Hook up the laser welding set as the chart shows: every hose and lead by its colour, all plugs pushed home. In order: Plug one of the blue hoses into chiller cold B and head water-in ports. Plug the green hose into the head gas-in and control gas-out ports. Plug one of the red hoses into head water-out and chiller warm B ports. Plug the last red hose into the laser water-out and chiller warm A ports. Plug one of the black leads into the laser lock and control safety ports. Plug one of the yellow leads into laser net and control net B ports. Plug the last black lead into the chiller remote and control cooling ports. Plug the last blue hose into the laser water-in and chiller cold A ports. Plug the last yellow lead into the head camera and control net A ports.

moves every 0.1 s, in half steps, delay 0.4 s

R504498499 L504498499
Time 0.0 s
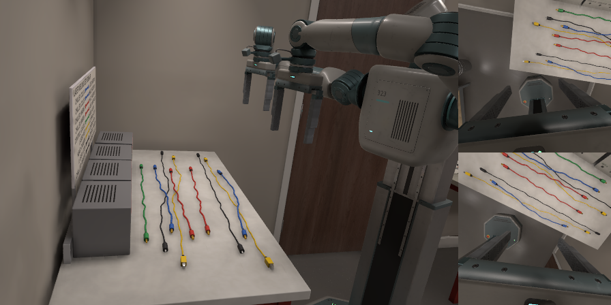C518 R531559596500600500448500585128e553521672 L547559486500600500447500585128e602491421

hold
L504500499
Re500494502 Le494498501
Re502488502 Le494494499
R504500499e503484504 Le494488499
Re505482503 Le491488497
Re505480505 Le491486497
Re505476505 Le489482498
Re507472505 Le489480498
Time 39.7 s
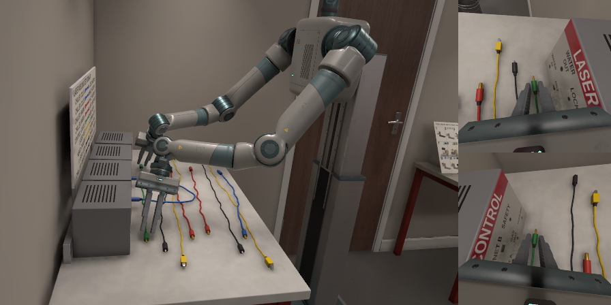C518 R412647639466583544594526524021e501576661 L450648489493584447405477476020e539579517

hold
R514500502502500489500 L511498502503500491500
R525502506505500479500 L519500505505500483500
R532502507506500473500 L525500506505500479500
R532502507506500475500 L525502506505500479500
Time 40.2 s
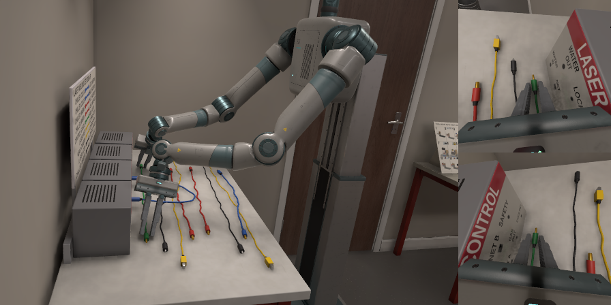C518 R411649639466583543594526524021e501576660 L450649489493584447405477476020e539579517

R523500504503500483500 L519500505504500485500
R515498504502500489500
hold
hold
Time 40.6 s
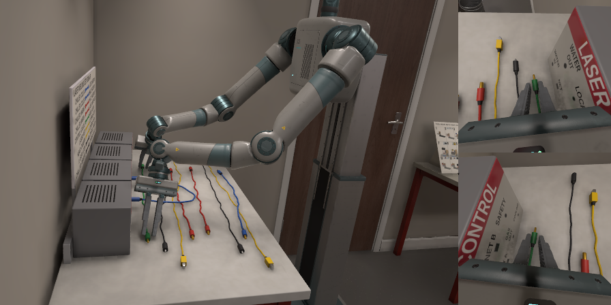C518 R415650640475586545596515524021e499574658 L452650489500586448404486476020e536577518

L504498499
hold
hold
hold
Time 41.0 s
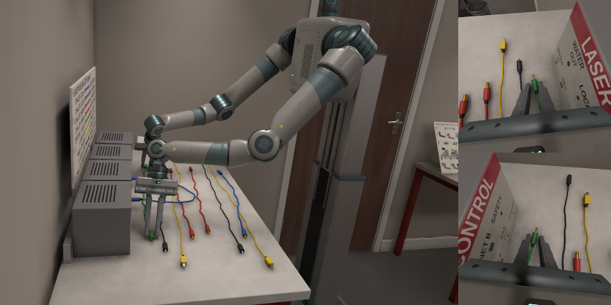C518 R417650640480586546597509524021e499573657 L454650490504586450403491476020e535576518

L504498499
hold
hold
R502498502500500500479 L504498499500500500480
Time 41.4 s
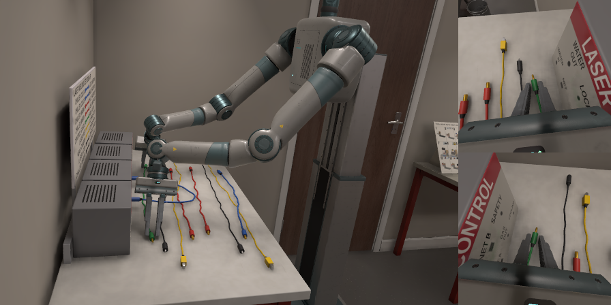C518 R417650640480586546597509524021e499573657 L454650490504586450403491476020e535576518

hold
hold
hold
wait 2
R508466499502494498500e492492513 L507468503500506498500
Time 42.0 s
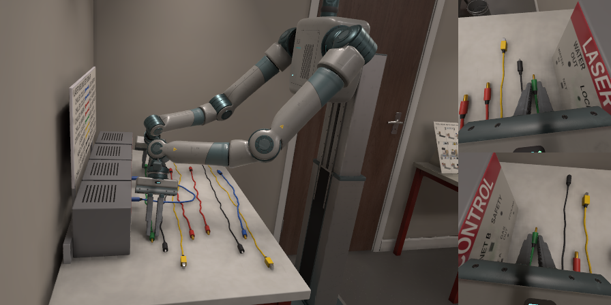C518 R417650640480586546597509524015e498573657 L454650490504586450403491476014e535576518

R513432496503490495500 L510434509501512494500
R519394493503484491500 L512394514503518491500e509496468
R531378491502480489500 L522376521502520488500e508494464
R554382497504478489500 L547380527502522488500
R580400503504478489500 L570400533500522488500
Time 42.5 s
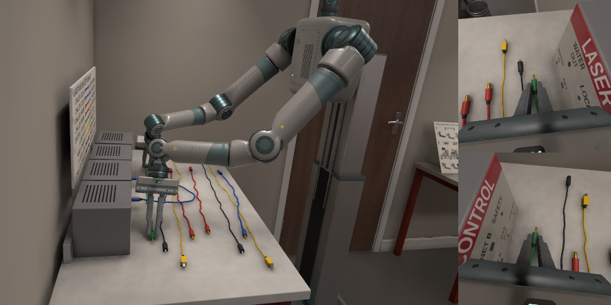C518 R417646640480586547596508527015e498573660 L454646490504586450403492479014e537577517

R587434510505484491500 L582434531501516492500
R583462513503490495500 L577464528499510494500
R575484514504494497500e528516538 L569484525500508498500e554548548
R569494511502494498500e507494554 L566496522500506498500e558558584
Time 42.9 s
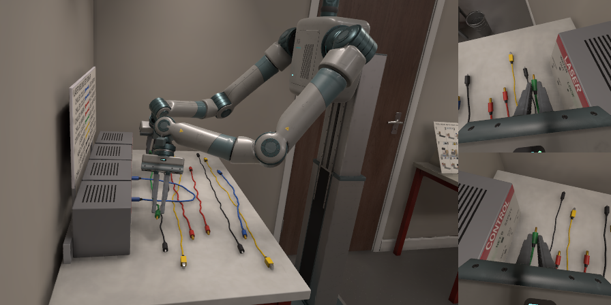C518 R424628639479587545592503538015e499573669 L460628494502587450400498491014e542579510

R579498511500492500500e483462584 L581500527500506498500e577568613
R603498520500492498500e469438608 L606500531498506498500e596568616
R628498526500488498500e474432612 L624498543496512499500e614564615
R643498529499484496500e484440602 L632496551496516499500e624554614
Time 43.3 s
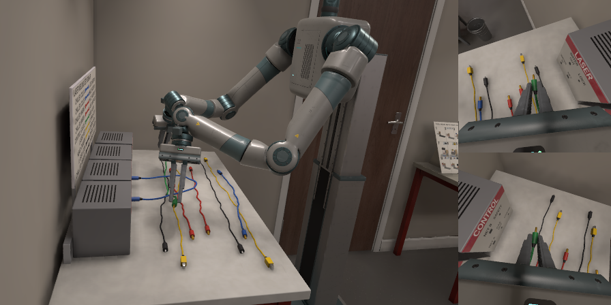C518 R437623640477586545590501544015e504576677 L471623499501587451400499497014e551586514

R622494525499476496500e486442585 L606490568496524499500e607538612
R582488517499466496500e487448567 L562484585498534498500e577522613
R528482508501458496500e484450551 L504480597498542498500e533506616
R478478500501454496500e480452540 L451476599500546498500e492494601
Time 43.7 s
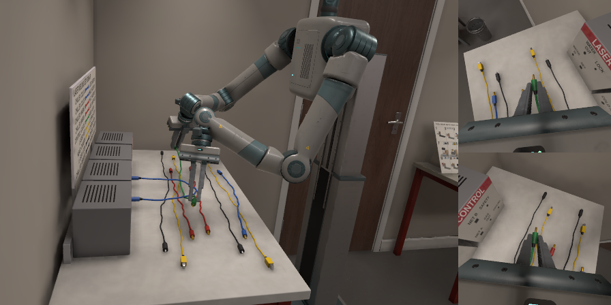C518 R454623644473586543587502550015e501567694 L489623505498587451400499504014e569596532

R442476493500452498500e477450532 L415474599500548500500e459486561
R423474490500452498500e476448528 L396474598500550500500e439484522
R419474487500452500500e478450528 L388476595500550502500e430482495
R417476485500450500500e480450528 L388480595500550502500e425480486
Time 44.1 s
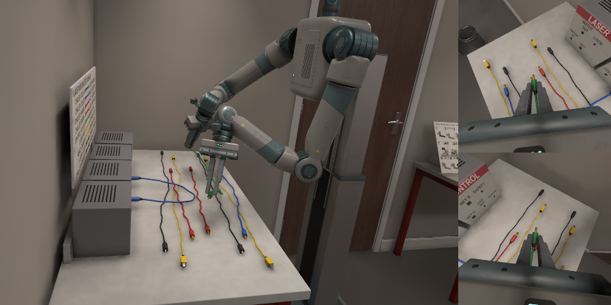C518 R462621646466586537574500567015e498559704 L493621519488587452403500524014e578599550

R414482484498450500500 L386484596502550502500e422476478
R413490486498450500500e494466523 L386492598502550502500e420472483
R413496486498450500500 L384498598502550500500e420468479
R413502486498450502500 L384504598502552500500e421466487
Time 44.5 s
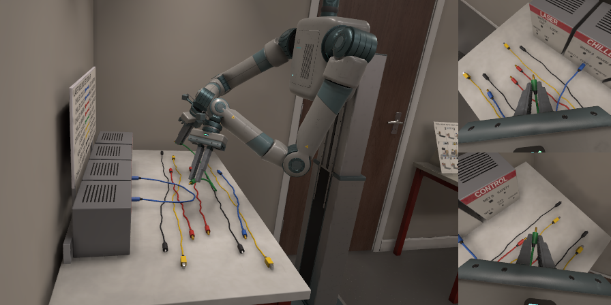C518 R449617644458587527553499585015e495551708 L476617535476586456413501550014e568596553

R415506486500450502500 L386508598502552502500e419462485
R415508486500450502500 L388512597504550501500e419458491
R417514487500452502500 L392518595504550501500
R421526489498454500500 L395528590504548501500
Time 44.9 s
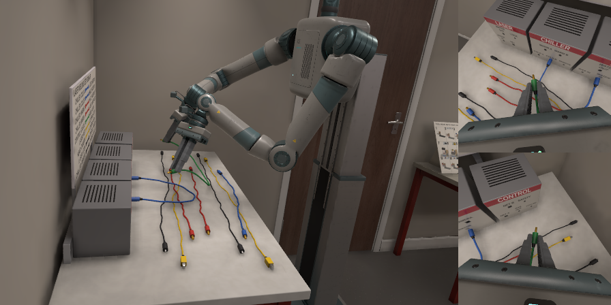C518 R435617642453587514528500596015e493545712 L456617551465586464430502572014e555591550

R435544488498458500500 L413546573502544502500
R452564490498464500500 L435566551502536502500
R468580491500472502500 L458582527502528502500
R481590493500480502500 L475590510502522502500
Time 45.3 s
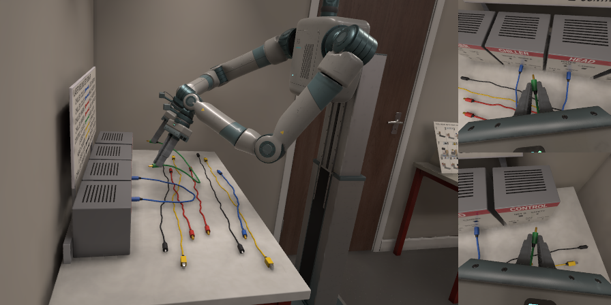C518 R421620640450587501501499600015e492541713 L438620567457587475453501588014e543585550

R491588493500484502500 L486588500502518502500
R495580493500486500500e501530471 L493580497502514502500
R497560496e498520476 L497560496
L502536498
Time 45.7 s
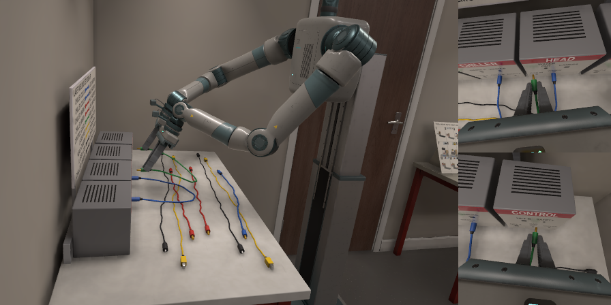C518 R413631639451587492483500599015e492544711 L429631573453587484469501595014e539582550

L502514498500502500500
R502502500
hold
hold
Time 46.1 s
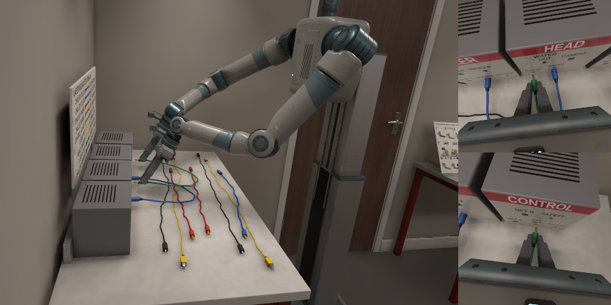C518 R412643638451587489477500597015e492548707 L427643573451586487475500597014e539583549

hold
hold
hold
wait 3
R504496497
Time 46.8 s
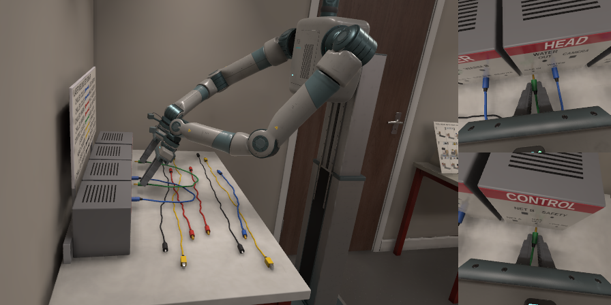C518 R412643638452587489477500597015e492548707 L427643573451586487475500597014e539583549

L502496500
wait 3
R493496497 L493498497
R485496496 L485498494
R479496493 L479498493
R479498493 L479496493
R485498492 L485496494
R491496495
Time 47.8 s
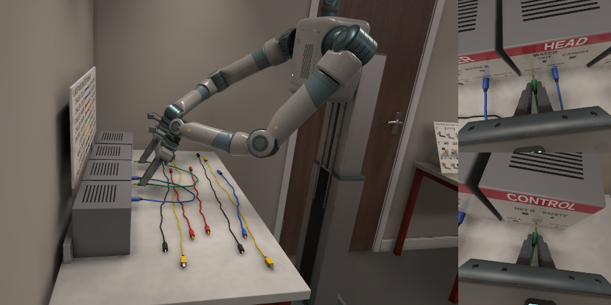C518 R411643638452587489477500597015e491548706 L426643573452587487475501597014e538582549

R498496500500500502500
R498496500
hold
hold
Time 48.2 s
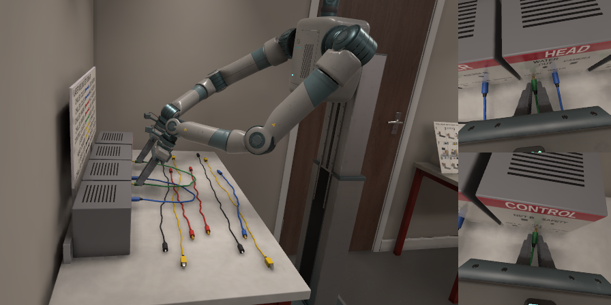C518 R408643637452587489477500597015e490548704 L424643573452587487475500597014e536580549

R491496497 L489498494
R483496497 L482496491
R477496496 L476496490
R475496494 L478496491
R479496495 L478496489
R477496496 L476496490
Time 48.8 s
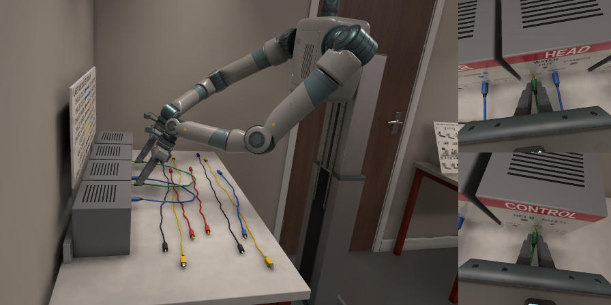C518 R408643637452587489477500597015e490548703 L423643572452587487475500597014e534579550

hold
R479496495
hold
hold
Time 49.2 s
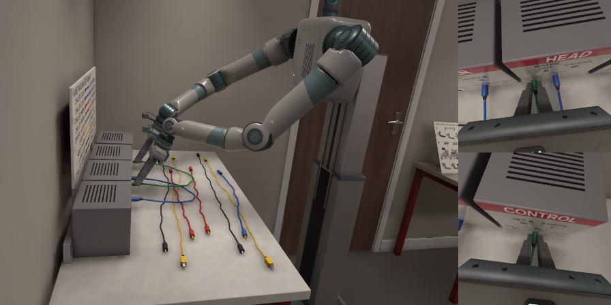C518 R407643636453587489477500597015e489548701 L422643572453588488475500597014e532577550

R498496498 L495496495
R506496501 L506496497
L508496499
R506496501
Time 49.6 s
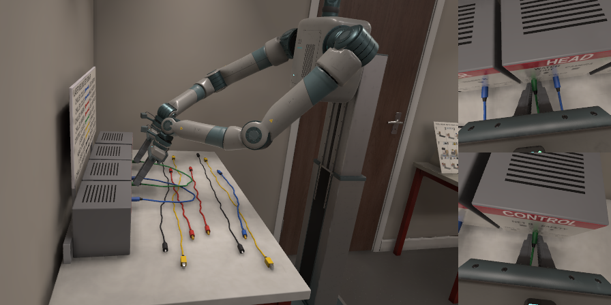C518 R405643636453587489477500597015e488548701 L421643572453588488475500597014e531577550

L508496497500500502500
L506496497
hold
hold
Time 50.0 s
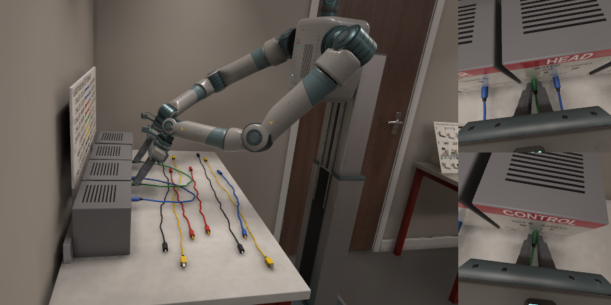C518 R405643636452587489477500597015e489548702 L421643572452587488475500597014e533578550

R504496499500500502510 L506496497500500500510
R504496499500500500506 L504496497500500500507
hold
R502498500500500500500
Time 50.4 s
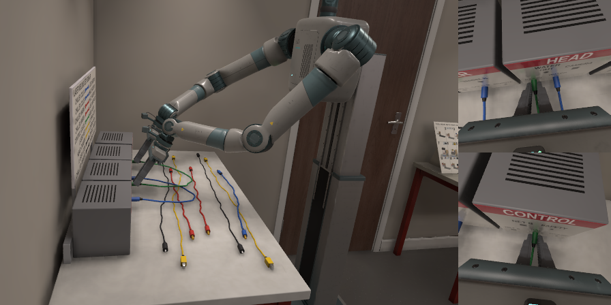C518 R405643636451587488477500597015e489548703 L421643572452587488476500597014e534579550

hold
R502498498
hold
hold
